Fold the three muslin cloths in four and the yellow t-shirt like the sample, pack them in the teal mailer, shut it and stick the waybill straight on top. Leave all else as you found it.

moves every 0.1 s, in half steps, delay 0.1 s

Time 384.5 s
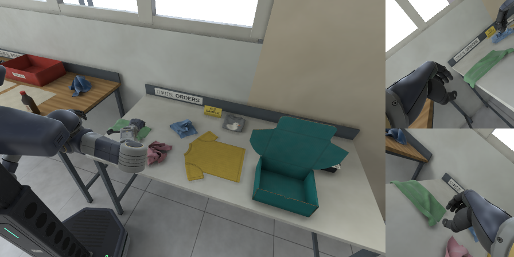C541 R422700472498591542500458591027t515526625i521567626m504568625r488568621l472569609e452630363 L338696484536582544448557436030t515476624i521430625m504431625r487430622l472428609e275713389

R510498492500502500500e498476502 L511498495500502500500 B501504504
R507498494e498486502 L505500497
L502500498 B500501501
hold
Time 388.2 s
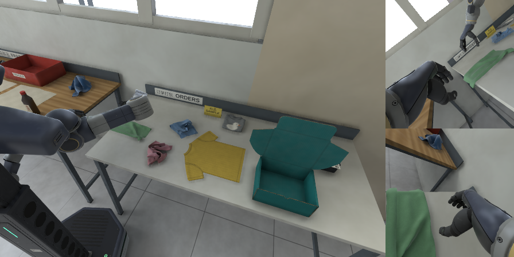C541 R410699520495599512453487587071t515504625i521589626m504589625r488590622l472592608e449622421 L338696485536582544448557436030t515476624i521430625m504431625r487430622l472428609e277713389

R448498515482482485500e467504556
R447498510484484483500
R446498506486484483500
R443500502486484481500
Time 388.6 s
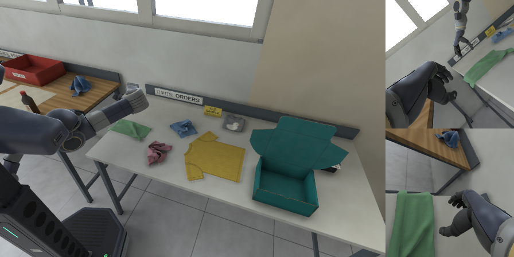C541 R399699523505600498441504581071t515504625i521589626m504589625r488590622l472592608e441622434 L338696485536582544448557436030t515476624i521430625m504431625r487430622l472428609e276713389

R443502500484484481500
R442502498484484481500
R443502494484484481500
R443502494486484483500e448504542
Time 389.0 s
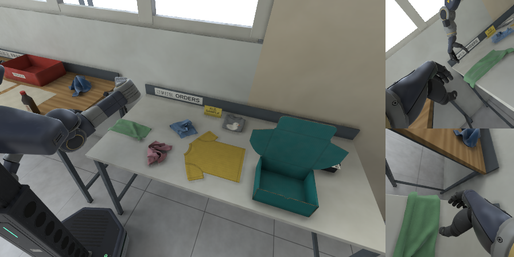C541 R388700523520597487434523571071t515504625i521589626m504589625r488590622l472592608e430618445 L338696485536582544448557436030t515476624i521430625m504431625r487430622l472428609e276713389

R445506492486484483500e447510540
R447508491484484483500
R451508490484484481500
R455508491484484481500
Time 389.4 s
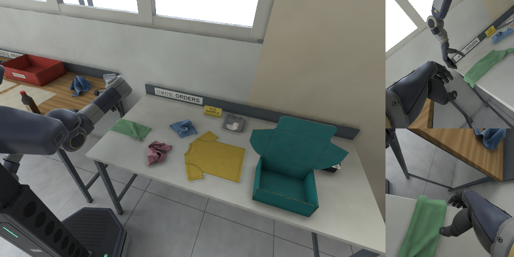C541 R377701521535592479430540559071t515504625i521589626m504589625r488590622l472592608e418619454 L338696484536582544448557436030t515476624i521430625m504431625r487430622l472428609e276713389

R459508491484484481500
R465510491484484483500
R472512492484482483500
R476514495484484483500
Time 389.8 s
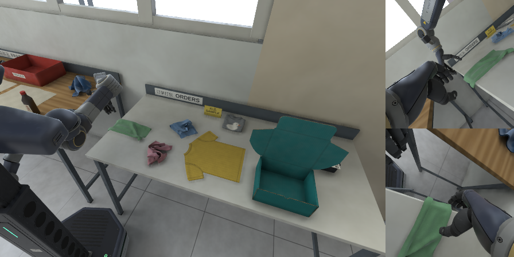C541 R368703519552581473430558542071t515504625i521589626m504589625r488590622l472592608e401623462 L338696485536582544448557436030t515476624i521430625m504431625r487430622l472428609e276713389

R483516496486486483500
R491520496488488482500
R496536499493492485500
R496552499495494487500
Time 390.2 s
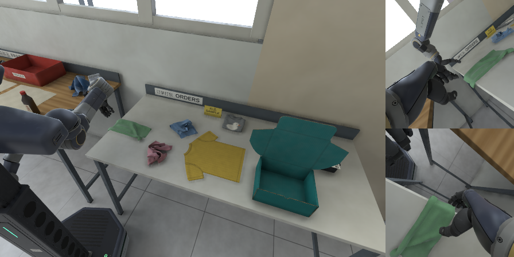C541 R366708519563572471435570530071t515504625i521589626m504589625r488590622l472592608e389630466 L338696484536582544448557436030t515476624i521430625m504431625r487430622l472428609e276713389

R498560498495496487500
R498558498495498489500
R500546498498498492500
R500532498499498496500e481540496
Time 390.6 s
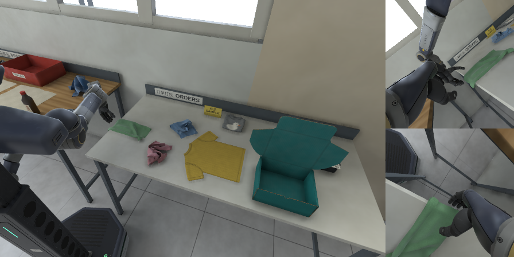C541 R366721519570565470441576526071t515504625i521589626m504589625r488590622l472592608e379641466 L338696485536582544448557436030t515476624i521430625m504431625r487430622l472428609e276713389

R502522498500498498500
R503518495
R503520495
R505526495
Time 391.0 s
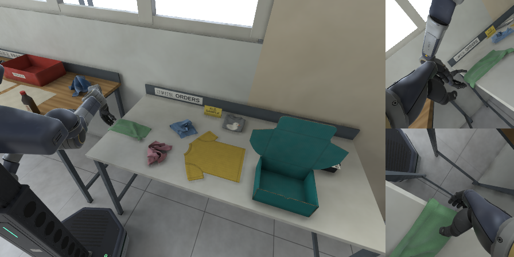C541 R366725519571564470441577525071t515504625i521589626m504589625r488590622l472592608e378645466 L338696484536582544448557436030t515476624i521430625m504431625r487430622l472428609e276713389

R509524494
R511520494
R515512493
R517506492
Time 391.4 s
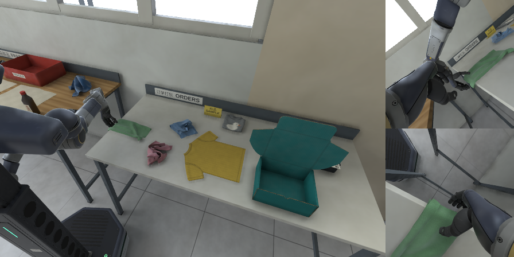C541 R368730518571564470441577525071t515504625i521589626m504589625r488590622l472592608e379648466 L338696485536582544448557436030t515476624i521430625m504431625r487430622l472428609e276713389

R521502491
R526500488
R524500489
R517500492
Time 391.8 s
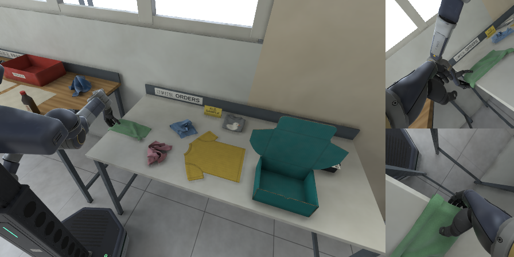C541 R374731517571564470441577525071t515504625i521589626m504589625r488590622l472592608e386646466 L338696485536582544448557436030t515476624i521430625m504431625r487430622l472428609e276713389

R509498494
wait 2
R500498498
hold
R500496498
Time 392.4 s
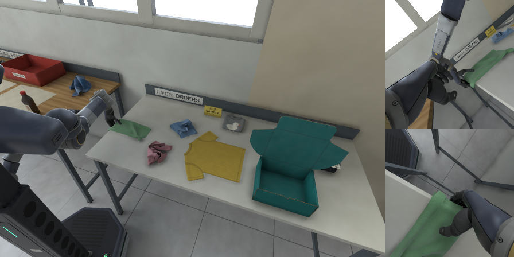C541 R375731516571564470441577525071t515504625i521589626m504589625r488590622l472592608e387645466 L338696485536582544448557436030t515476624i521430625m504431625r487430622l472428609e276713389

R500494498
R500490498
R499486496
R500482498
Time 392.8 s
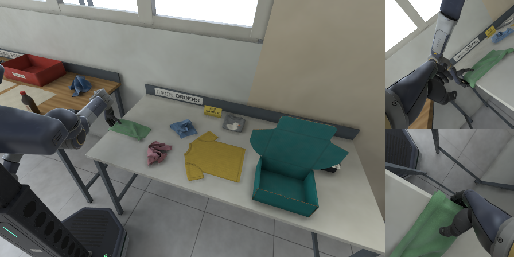C541 R375730516571564470441577525071t515504625i521589626m504589625r488590622l472592608e387644466 L338696485536582544448557436030t515476624i521430625m504431625r487430622l472428609e276713389

R500482498
R498482498
R500480498
R500480498
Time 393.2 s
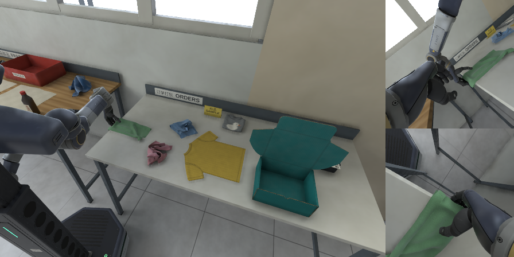C541 R375725517571564470441577525071t515504625i521589626m504590625r488590622l472592608e389641466 L338696485536582544448557436030t515476624i521430625m504431625r487430622l472428609e276713389

R501480496
R501480496
R500482498
R500482498
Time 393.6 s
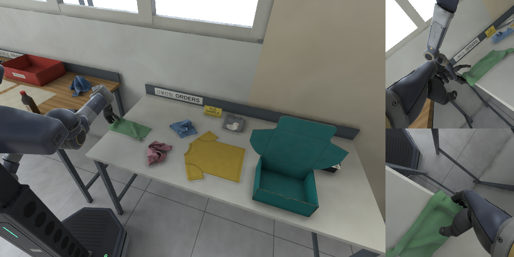C541 R375722516571564470441577525071t515504625i521589626m504590625r488590622l472592608e390639466 L338696485536582544448557436030t515476624i521430625m504431625r487430622l472428609e276713389

R502480498
R502482498
R503486495
R503490495m500498500
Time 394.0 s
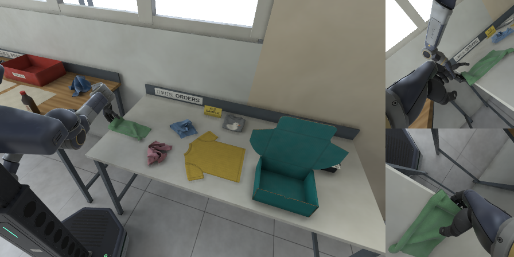C541 R375718516571564470441577525071t515504625i521589626m504590625r488590622l472592608e390637466 L338696485536582544448557436030t515476624i521430625m504431625r487430622l472428609e276713389

R502492498m500499500
R500494498
hold
hold
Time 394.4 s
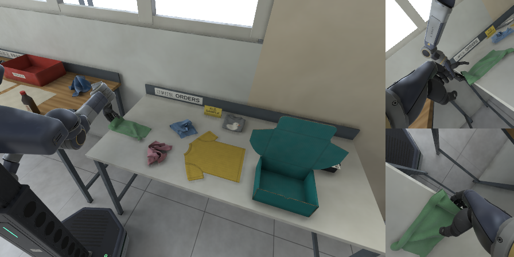C541 R375717516571564470441577525071t515504625i521589626m504589625r488590622l472592608e391636466 L338696485536582544448557436030t515476624i521430625m504431625r487430622l472428609e276713389

hold
hold
hold
R499498496
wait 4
Rt500501500i500499500m500498500r500498500l500497501
R498500498t500509500i500491500m500490500r500490500l500488501
R498502498t500511500i500489500m500488500r500488500l500487501
